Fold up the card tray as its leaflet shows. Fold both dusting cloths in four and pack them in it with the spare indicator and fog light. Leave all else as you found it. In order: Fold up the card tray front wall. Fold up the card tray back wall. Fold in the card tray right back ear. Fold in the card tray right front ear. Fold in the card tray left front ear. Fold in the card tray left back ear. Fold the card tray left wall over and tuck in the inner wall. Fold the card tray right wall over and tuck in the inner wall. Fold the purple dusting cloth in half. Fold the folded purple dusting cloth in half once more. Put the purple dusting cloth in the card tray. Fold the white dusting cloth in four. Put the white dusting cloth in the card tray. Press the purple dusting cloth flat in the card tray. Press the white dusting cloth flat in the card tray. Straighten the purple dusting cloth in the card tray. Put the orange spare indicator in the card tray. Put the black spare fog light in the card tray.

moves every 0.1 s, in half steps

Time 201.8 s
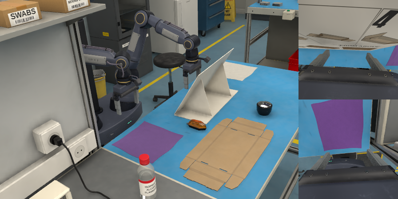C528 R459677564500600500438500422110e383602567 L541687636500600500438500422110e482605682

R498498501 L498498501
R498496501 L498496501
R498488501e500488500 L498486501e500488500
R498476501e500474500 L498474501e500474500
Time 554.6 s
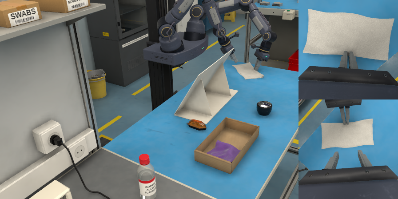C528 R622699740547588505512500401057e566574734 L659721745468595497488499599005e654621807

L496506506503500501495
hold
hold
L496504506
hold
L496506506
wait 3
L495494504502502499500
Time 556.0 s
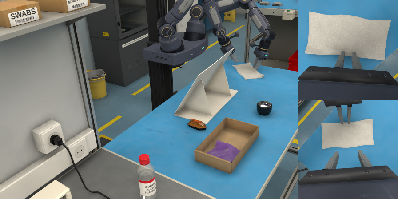C528 R622699740547588505512500401057e566574735 L658718745471596498489498599027e653618807

L492498501502500487526
L492500501501500489500
L491500499501500491500
L496502499
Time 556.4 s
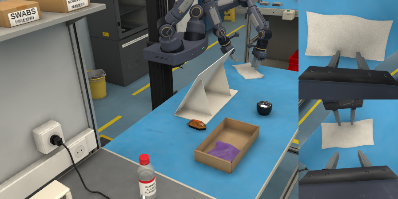C528 R622699740547588505512500401057e566574735 L657718745479598500489498599046e651614806

L496504499501500497500
L496504501
L496504499
hold
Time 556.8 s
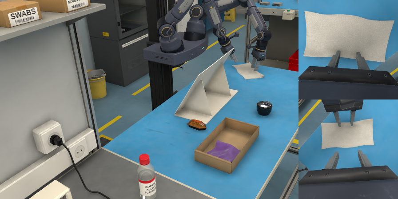C528 R622699740547588505512500401057e566574735 L656720745479598500489498599046e651614805

hold
hold
L498500501
L498502501
L498504501
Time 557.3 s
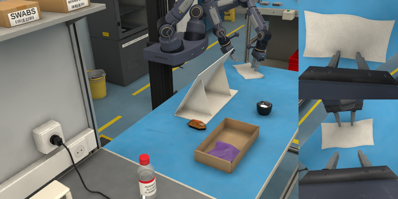C528 R622699740547588505512500401057e566574735 L656720745479598500489498599046e651614805

L498504501
L498506501
L498506501
L498506501
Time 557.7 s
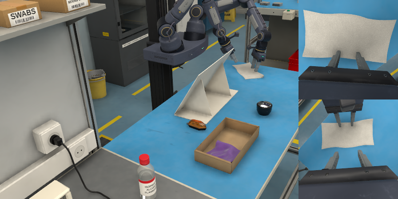C528 R622699740547588505512500401057e566574735 L656721745479598499489498599046e651615805

hold
L498506501500500500500
L499504503
hold
hold
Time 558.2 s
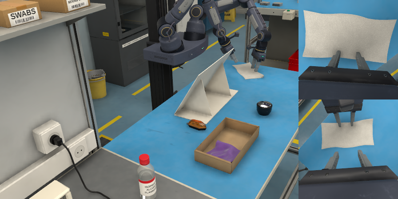C528 R622699740547588505512500401057e566574734 L656721745479598499489499599046e651615805

hold
L498504501
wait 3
L498504501500500500500
hold
hold
L498504501500500500495
hold
hold
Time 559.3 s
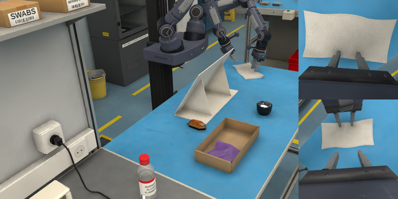C528 R622699740547588505512500401057e566574734 L656721745479598498489499599046e651615805

hold
hold
hold
L499504503502498499494
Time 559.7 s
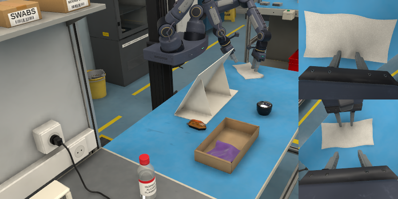C528 R622699740547588505512500401057e566574734 L656721745479598498489500599041e651615805

hold
hold
hold
L498504505500500500495
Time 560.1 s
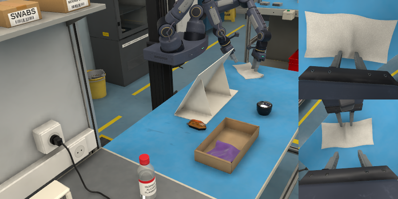C528 R622699740547588505512500401057e566574734 L656721745479598498489500599031e651615805

hold
hold
L497506503
L497506503502500499495
L498504505
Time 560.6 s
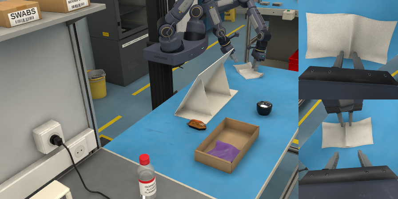C528 R622699740547588505512500401057e566574734 L656721745479598498489500599027e651615805

hold
hold
L497506503503500501493
hold
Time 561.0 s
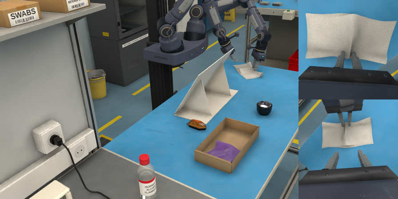C528 R622699740547588505512500401057e566574734 L656721745479598498489499599020e651615805

hold
L498504505
L498504505500500500493
hold
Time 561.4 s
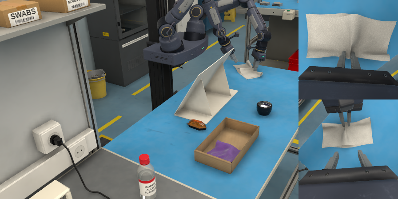C528 R622699740547588505512500401057e566574734 L657721745479598498489500599014e651615805

L498506505
hold
L498504505503500501493
L498506505503500501493
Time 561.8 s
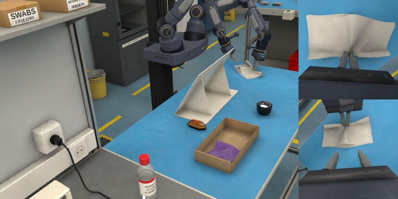C528 R622699740547588505512500401057e566574734 L657721745479598498489500599008e651615805

hold
hold
hold
hold
hold
L498504505
hold
L498506505
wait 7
L496504506
hold
L498506505
hold
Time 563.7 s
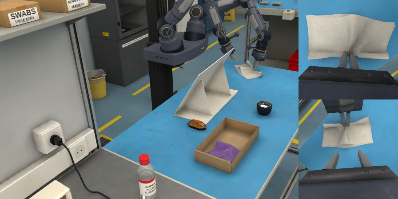C528 R622699740547588505512500401057e566574734 L657721745479598498489500599008e651615805

hold
hold
hold
hold
L498504505
hold
L498506505
hold
hold
hold
hold
L498504505
hold
L498506505
hold
hold
hold
hold
L498504505
hold
L498506505
hold
hold
hold
hold
L498504505
hold
L498506505
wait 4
L498504505
hold
hold
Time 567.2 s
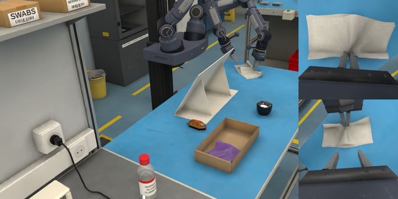C528 R622699740547588505512500401057e566574734 L657721745479598498489500599008e651615805

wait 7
L498502505
hold
hold
hold
hold
hold
L498502505502500499505
hold
hold
hold
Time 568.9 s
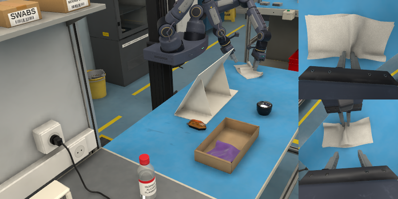C528 R622699740547588505512500401057e566574735 L656721745479598499489499599013e651615805

L498502501500498500493
L498504501500498500493
L498504501500500500493
L498502501
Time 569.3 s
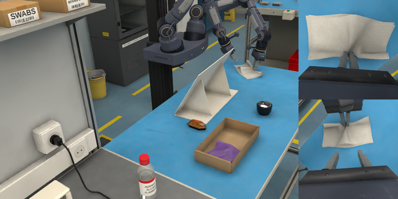C528 R622699740547588505512500401057e566574734 L656721745479598498489500599007e651615805

hold
hold
L497504503
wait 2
L497502503
hold
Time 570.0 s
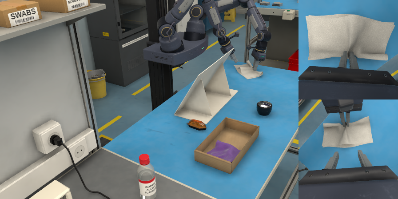C528 R622699740547588505512500401057e566574734 L656721745479598498489500599007e651615805

hold
L499504503
hold
hold
L497502503
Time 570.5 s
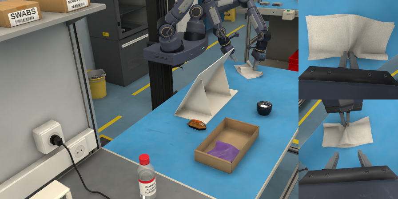C528 R622699740547588505512500401057e566574734 L656721745479598498489500599007e651615805

hold
hold
L499504503
hold
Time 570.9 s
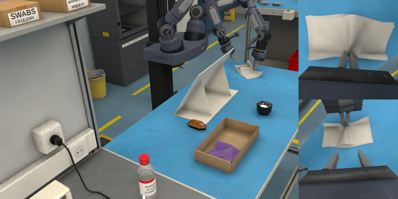C528 R622699740547588505512500401057e566574734 L656721745479598498489500599007e651615805

hold
hold
L497502503
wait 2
L499504503
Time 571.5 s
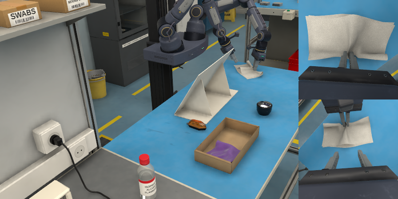C528 R622699740547588505512500401057e566574734 L656721745479598498489500599007e651615805

hold
hold
L497502503
hold
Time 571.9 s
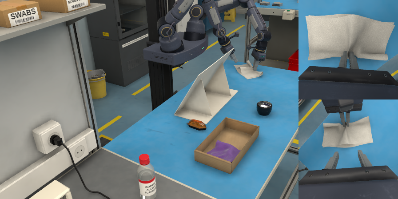C528 R622699740547588505512500401057e566574734 L656721745479598498489500599007e651615805

L499504503
hold
hold
L499502503
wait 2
L497504503
hold
L499502503
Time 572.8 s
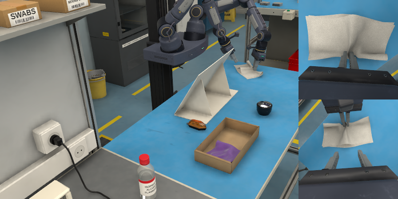C528 R622699740547588505512500401057e566574734 L656721745479598498489500599007e651615805

hold
hold
L497504503
hold
hold
L499502503
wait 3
L497504503
hold
hold
L499502503
hold
hold
L497504503
hold
hold
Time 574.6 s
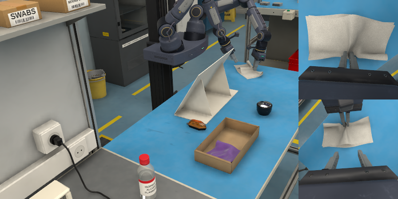C528 R622699740547588505512500401057e566574734 L656721745479598498489500599007e651615805

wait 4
L499502503502500499500
L497498503501500497500
L496492501501498496500
L498484501502498493500
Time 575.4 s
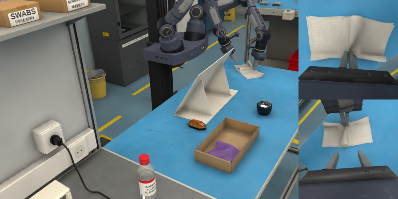C528 R622699740547588505512500401057e566574734 L656720745481598498488499599004e651613805

L498478501501500491500
L496476501501500489500
L494476500500500487500
L493476498502500487500
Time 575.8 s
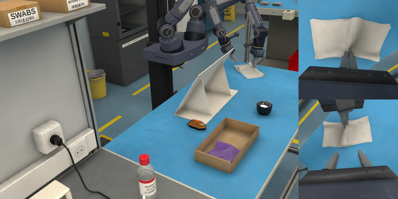C528 R622699740547588505512500401057e566574735 L656715745490599499488500599003e648607804

L493476498502500487495
L492476501501500485500
L490478501503500484500
L489478499503500484500
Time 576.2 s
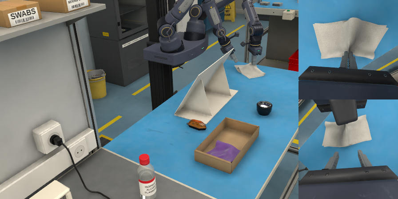C528 R622699740547588505512500401057e566574735 L655711745499600500488500599002e644599802

L489478498503500484500
L489478499501500483500
L487480500501500483500
L487480498501500485500
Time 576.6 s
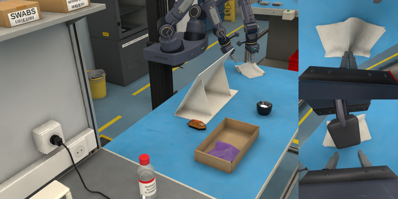C528 R622699740547588505512500401057e566574734 L652706745512599501488500599002e638593799

L487482498504500486500
L489484499502500487500
L492490501501500491500
L494492500502500495500
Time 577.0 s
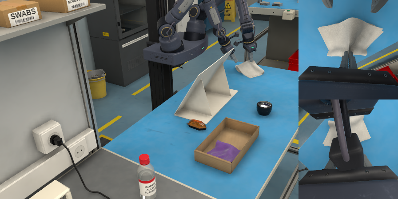C528 R622699740547588505512500401057e566574734 L651704745520598503488500599002e633588795

L496496501501500497500
hold
hold
hold
hold
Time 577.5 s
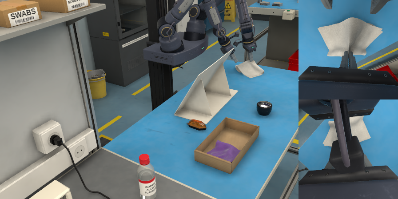C528 R622699740547588505512500401057e566574734 L650704745521598503488499599002e633588795

R499500503501500497500 L497496499
R499502503501500496503
R499504503500500494500 L497492499499500498500
R499506504501500491505 L496490501
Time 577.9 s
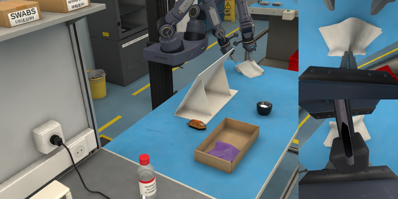C528 R623700741550587506512500401057e567575735 L650703744521598503488500599002e632587795

R499508504502500487500 L496486501501500497500
R499510504501500485504 L496486501
R501510504501500485500 L496484499
R501510504501500485503 L494486502499500498500
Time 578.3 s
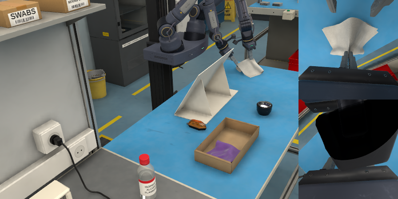C528 R623702741558581507512500401068e570578736 L650700744522597503488499599002e631586796

R501508504503500484500 L494486500
R501508504503500484500 L494486500501500497500
R501508504502500487500 L496486501501500497500
R499506503501500489503 L496488501
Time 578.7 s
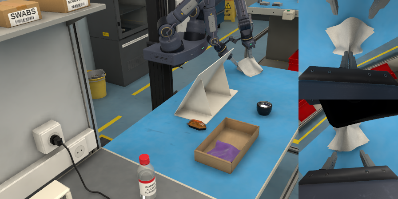C528 R624704742566574508512500401071e574582736 L649697744524597504488499599002e630584796

R499504503501500491500 L496490501
R499502503500500494500
hold
hold
